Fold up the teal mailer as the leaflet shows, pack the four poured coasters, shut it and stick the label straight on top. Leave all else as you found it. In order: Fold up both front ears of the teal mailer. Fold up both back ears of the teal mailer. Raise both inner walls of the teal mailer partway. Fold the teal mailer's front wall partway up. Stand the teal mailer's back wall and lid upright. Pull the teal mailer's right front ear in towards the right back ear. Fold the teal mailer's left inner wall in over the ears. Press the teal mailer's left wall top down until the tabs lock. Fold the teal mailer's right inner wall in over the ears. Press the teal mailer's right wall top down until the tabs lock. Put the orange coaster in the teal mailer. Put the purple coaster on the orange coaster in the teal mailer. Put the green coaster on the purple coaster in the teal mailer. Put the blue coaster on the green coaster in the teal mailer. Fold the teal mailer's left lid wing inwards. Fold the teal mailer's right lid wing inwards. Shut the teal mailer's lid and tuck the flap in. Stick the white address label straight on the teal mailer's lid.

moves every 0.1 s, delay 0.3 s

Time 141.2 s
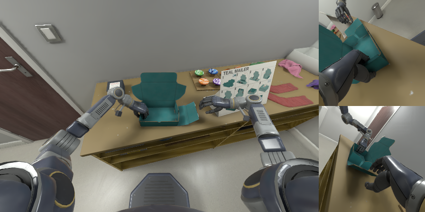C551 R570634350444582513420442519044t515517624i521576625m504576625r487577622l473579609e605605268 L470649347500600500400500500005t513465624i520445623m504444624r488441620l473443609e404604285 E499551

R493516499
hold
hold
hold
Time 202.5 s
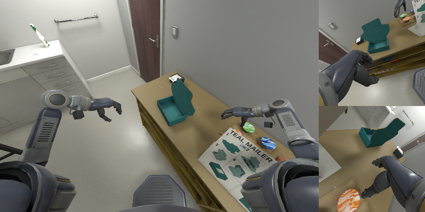C551 R619653339499600500416499555096t515488623i521604625m504606625r487606622l472604603e617592258 L439616328518598494430509429045t515483625i521423625m504423625r488423622l472420609e390608251 E499551

R520517486e498504499
R506505495500502499500
hold
hold
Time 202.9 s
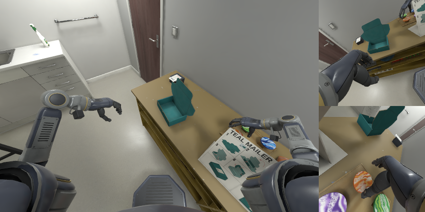C551 R634666330499600500425499566096t515488623i521604625m504606625r487606622l472604603e616595254 L439616328518598494430509429045t515483625i521423625m504423625r488423622l472420609e390608251 E499551

R499499499
hold
hold
hold
hold
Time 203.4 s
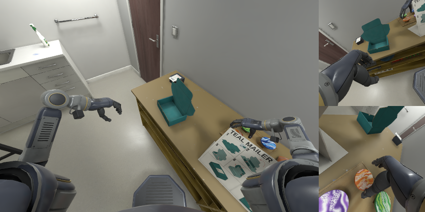C551 R635666330500600500425500567096t515488623i521604625m504606625r487606622l472604603e616596254 L439616328518598494430509429045t515483625i521423625m504423625r488422622l472420609e390608251 E499551

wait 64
R501509499
R503519498
R502522498
R502519499
R501515499
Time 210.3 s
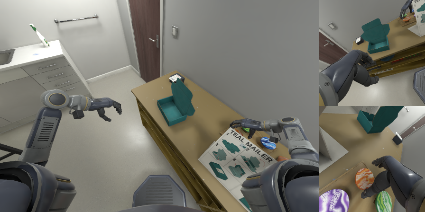C551 R635669330500600500425500567096t515488623i521604625m504606625r487606622l472604603e616596255 L439616328518598494430509429045t515483625i521423625m504423625r488423622l472420609e390608252 E499551

R500512499
R499507499
hold
hold
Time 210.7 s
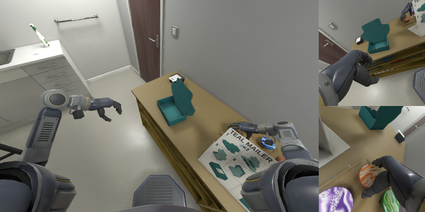C551 R636677329500600500425500567096t515488623i521604625m504606625r487606622l472604603e613598260 L439616328518598494430509429045t515483625i521423625m504423625r488422622l472420609e390608251 E499551

Rt500509501i500496500m500495500r500496500l500497502
Rt500510501i500495500r500495500l500496502
Rt500509501i500497500m500495500l500496502
Rt500507500i500501499m500495500r500496500l500497501
Rt500507500m500495500r500495500l500500501
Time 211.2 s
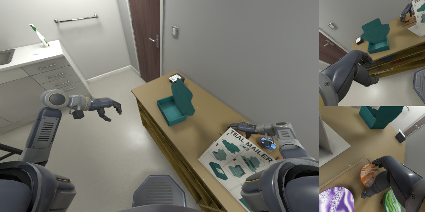C551 R636678329500600500425500567096t515490623i521603625m504605625r487605622l472603603e612599261 L439616328518598494430509429045t515483625i521423625m504423625r488422622l472420609e390608251 E499551

Rt500501500i500508498m500495500l500501500
Rm500495500r500495500l500498501
Rm500495500r500495500l500496502
Rm500495500
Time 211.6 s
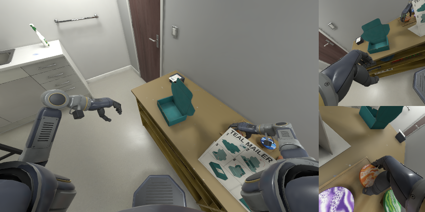C551 R636678329500600500425500567083t515499624i521596627m504598625r487599622l472599605e612599261 L439616328518598494430509429045t515483625i521423625m504423625r488422622l472420609e390608251 E499551

Rm500495500r500495500
Rt500506501i500499500m500499500r500501500l500498501
Rt500514501i500495501m500499500r500501500
Rt500521501i500492502m500497500
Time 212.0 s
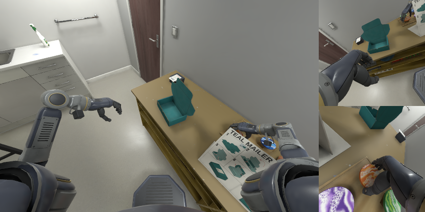C551 R636678329500600500425500567085t515498624i521603625m504593625r487593622l472596606e612599261 L439616328518598494430509429045t515483625i521423625m504423625r488422622l472420609e390608251 E499551

Ri500495501m500494500
Rm500492500
hold
hold
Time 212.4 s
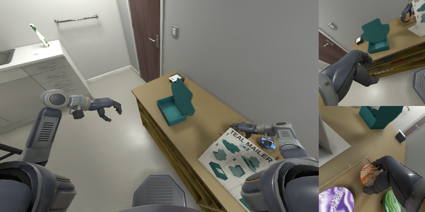C551 R636678329500600500425500567079t515502625i521598627m504594625r487593622l472594607e612599261 L439616328518598494430509429045t515483625i521423625m504423625r488423622l472420609e390608251 E499551

hold
hold
R499499499
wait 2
R499489499
R498478499
R494466500e509491481
R486460502e510489479
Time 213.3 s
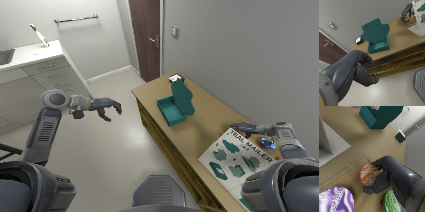C551 R636677329500600500425500567078t515502625i521597627m504594625r487593622l472594607e613599260 L439616328518598494430509429045t515483625i521423625m504423625r488423622l472420609e390608251 E499551

R471463506500499500500
R458470510
R451474512
R450475512500499501500e501499494
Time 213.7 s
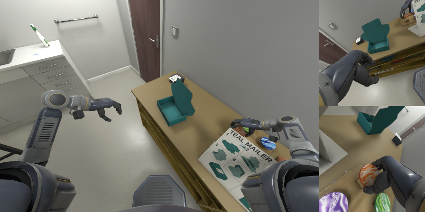C551 R629662331500600500425500566078t515502625i521597627m504594625r487593622l472594607e616596251 L439616328518598494430509429045t515483625i521423625m504423625r488422622l472420609e390608251 E499551

R450476511e502497498
R450477509e502497500
R448480504500502500500e500500498
R447483500500504500500e499502495
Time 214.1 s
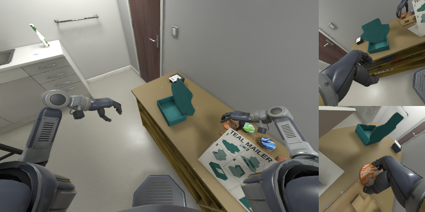C551 R611653336500600500424500565078t515502625i521597627m504594625r487593622l472594607e616596247 L439616328518598494430509429045t515483625i521423625m504423625r488422622l472420609e390608251 E499551

R446486494501507501500e498504493
R446489490501508501500
R445490488500508500500
R445490488500509501500
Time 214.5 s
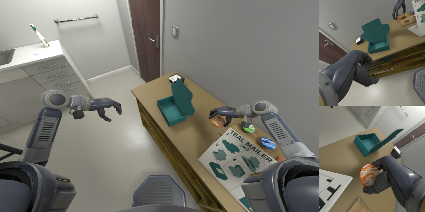C551 R586644337500600500428500570078t515502625i521597627m504594625r487593622l472594607e616596245 L439616328518598494430509429045t515483625i521423625m504423625r488423622l472420609e390608251 E499551

R445491488500509501500
R446492491500509501500e494508515
R448497500500510501500
R451503512500512500500
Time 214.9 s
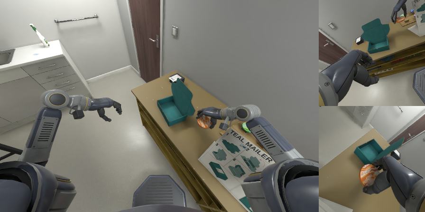C551 R565640333500600500437500577078t515502625i521597627m504594625r487593622l472594607e615599244 L439616328518598494430509429045t515483625i521423625m504423625r488422622l472420609e390608252 E499551

R462512527500512500500
R473518540500512500500
R480521546500511500500
R483522547501511501500e476504540
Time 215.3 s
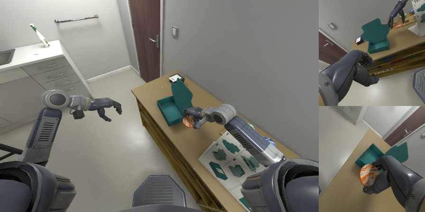C551 R543641335500600500449500586078t515502625i521597627m504594625r487593622l472594607e610604255 L439616328518598494430509429045t515483625i521423625m504423625r488422622l472420609e390608252 E499551

R484522547501511501500
R484521547501511500500
R484522548501511500500
R484522548501511500500e467493538
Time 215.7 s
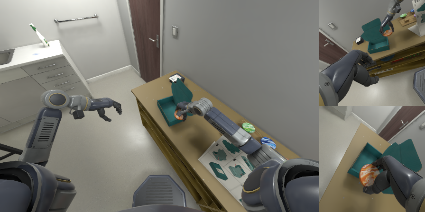C551 R534650355499600500464500593078t515502625i521597627m504594625r487593622l472594607e600609273 L439616328518598494430509429045t515483625i521423625m504423625r488422622l472420609e390608251 E499551

R484521548501511500500e464489538
R486519545501510500500e462488534
R492511528501506500500
hold
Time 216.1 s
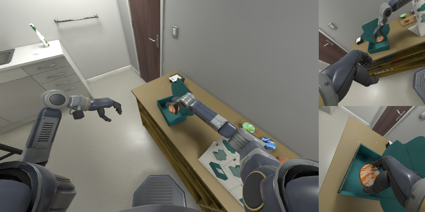C551 R526660376500600499479501598078t515502625i521597627m504594625r487593622l472594607e586608289 L439616328518598494430509429045t515483625i521423625m504423625r488422622l472420609e390608251 E499551

R503498501
hold
R502502499501501500500
R502512500
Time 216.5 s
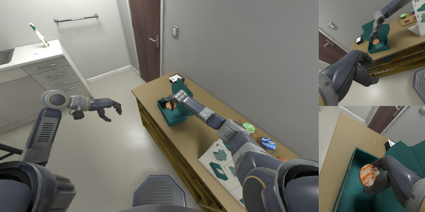C551 R522665385500600499487501599078t515502625i521597627m504594625r487593622l472594607e576604298 L440616327518598494430509429045t515483625i521423625m504423625r488422622l472420609e391608251 E499551

R502523500
R502529500
R501530499
R501529499
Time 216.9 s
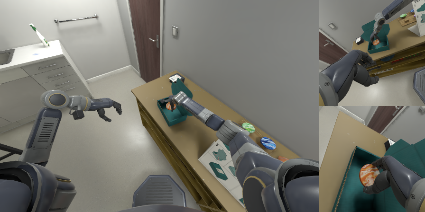C551 R523668386500600500487500599078t515502625i521597627m504594625r487593622l472594607e575605298 L439616328518598494430509429045t515483625i521423625m504423625r488422622l472420609e390608251 E499551

R501526499
R501519499i499497501m501493500
R500511499t501512500i499498500m501494500
R501504499t500504500i500499500m500498500
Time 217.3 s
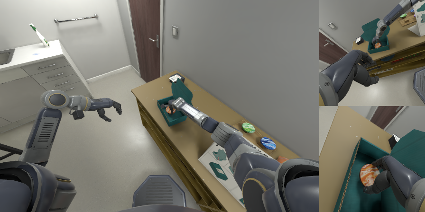C551 R523682386500600500487500599078t515502625i521597627m504594625r487593622l472594607e570608297 L439616328518598494430509429045t515483625i521423625m504423625r488423622l472420609e390608251 E499551

Rt500498500i501501500m499500500r500501500l500501500
Rt499497500m500501500r500503500l500502499
Rt499496500i500501500m500503500r500504500l500503499
Rt500496500m500504500r500505500l500505498
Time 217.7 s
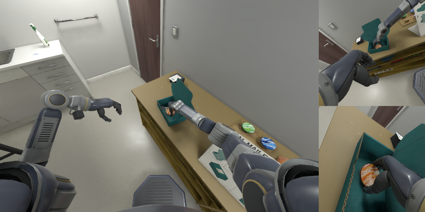C551 R523686386500600500487500599078t516503625i520597627m504595625r487593622l472594607e568609297 L440616328518598494430509429045t515483625i521423625m504423625r488422622l472420609e391608251 E499551

Rt500489499i500504499m500511500r500510500l499510495
Rt500490498i500505498r500510500l500508496
Ri500506499
Ri500504499
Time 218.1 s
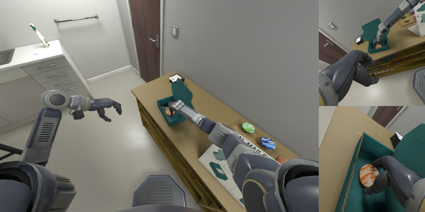C551 R523686386500600500487500599086t515498625i521599626m504598625r487598622l472598606e568609297 L440616328518598494430509429045t515483625i521423625m504423625r488423622l472420609e390608251 E499551

Rt500498500i500504499
hold
hold
hold
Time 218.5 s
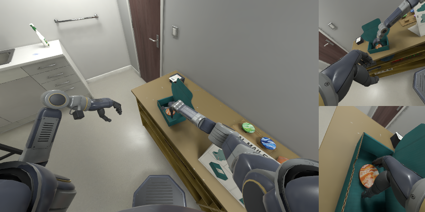C551 R523686386500600500487500599096t515489623i521604625m504606625r487607622l472604602e568609297 L439616328518598494430509429045t515483625i521423625m504423625r488422622l472420609e391608251 E499551

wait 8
R501480499e510494503
R501461498
R502453498
R502455494499499500500
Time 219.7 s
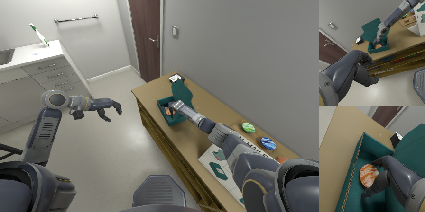C551 R523686386500600500487500599096t515488623i521604625m504607625r487607622l472604602e568609297 L439616328518598494430509429045t515483625i521423625m504423625r488423622l472420609e391608251 E499551

R505461481499496500500e523496492
R508470465500494500500e531503480
R510478453500492500500
R511482448499490500500
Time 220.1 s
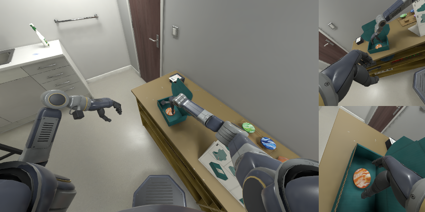C551 R523668385500600500487500599096t515488623i521604625m504607625r487607622l472605602e576606297 L439616328518598494430509429045t515483625i521423625m504423625r488422622l472420609e390608251 E499551

R512484446499490500500e527510462
R511485446499490500500e525507461
R511485447499490500500e523505461
R511485447499490500500e522502461
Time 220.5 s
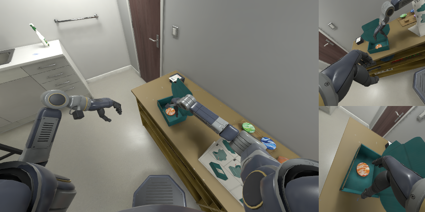C551 R527657367500600501476499597096t515488623i521604625m504607625r487607622l472605602e589610285 L439616328518598494430509429045t515483625i521423625m504423625r488423622l472420609e390608251 E499551

R511485446499490500500e521498460
R513485447499490500500e522493460
R521485454499488500500
R531487464499485500500
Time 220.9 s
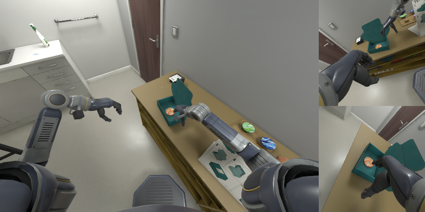C551 R532650345500600501462499592096t515488623i521604625m504607625r487607622l472605602e599612267 L439616328518598494430509429045t515483625i521423625m504423625r488422622l472420609e390608251 E499551

R542491483498483500500
R551494500498482500500
R555495512499482500500
R554496516500483501500
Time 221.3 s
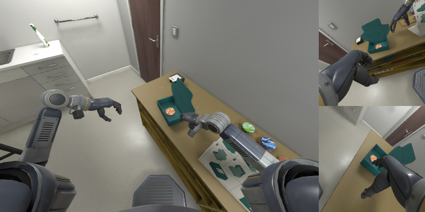C551 R541643326500600501446499584096t515488623i521604625m504607625r487607622l472605602e610606249 L439616328518598494430509429045t515483625i521423625m504423625r488422622l472420609e390608252 E499551

R553496517500483501500
R552496515500483500500
R552497512501484500500
R552500507501486500500e502493512
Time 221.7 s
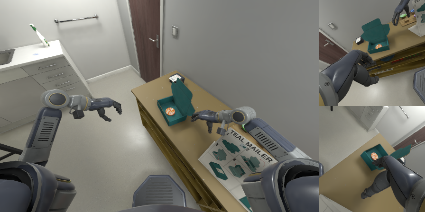C551 R563641329500600500426500567096t515488623i521604625m504607625r487607622l472605602e619592244 L439616328518598494430509429045t515483625i521423625m504423625r488422622l472420609e390608252 E499551

R552506498500490500500e502494505
R551511488500494499500e501498496
R548516478500498499500e500502487
R544519473500501499500e498505482
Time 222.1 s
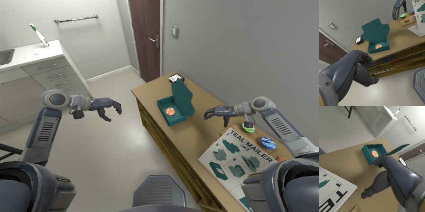C551 R586641334499600500412499548096t515488623i521604625m504607625r487607622l472605602e620589249 L439616328518598494430509429045t515483625i521423625m504423625r488422622l472420609e390608251 E499551

R542521471500502500500e497506482
R542521471500502500500e498504486
R542520472500503499500e498503489
R542520472500503499500e498503493
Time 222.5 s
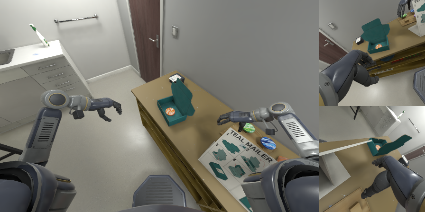C551 R610649325500600500410500545096t515488623i521604625m504607625r487607622l472605602e619590242 L439616328518598494430509429045t515483625i521423625m504423625r488422622l472420609e390608251 E499551

R542520471500502500500e499502498
R542520471500502500500e500501504
R542520472500503499500e501500509
R539518474
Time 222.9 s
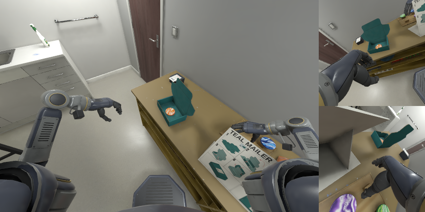C551 R626657315500600501412499548096t515488623i521604625m504607625r487607622l472605602e619591238 L439616328518598494430509429045t515483625i521423625m504423625r488422622l472420609e390608252 E499551

R524511483499501499500
R508503494
hold
hold
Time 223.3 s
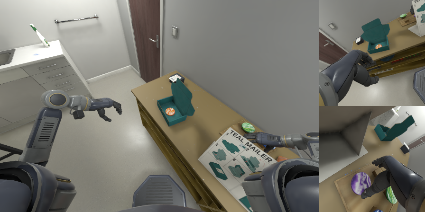C551 R644666303499600501414499551096t515488623i521604625m504607625r487607622l472605602e619592242 L439616328518598494430509429045t515483625i521423625m504423625r488423622l472420609e390608252 E499551

hold
hold
hold
hold
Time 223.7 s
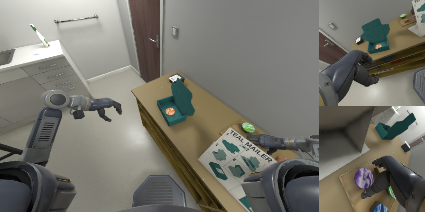C551 R646667302500600500414500551096t515488623i521604625m504607625r487607622l472605602e619591243 L439616328518598494430509429045t515483625i521423625m504423625r488422622l472420609e390608251 E499551

hold
R499509499500501500500
R499519498500503500500
R499521499
R499518499501502500500
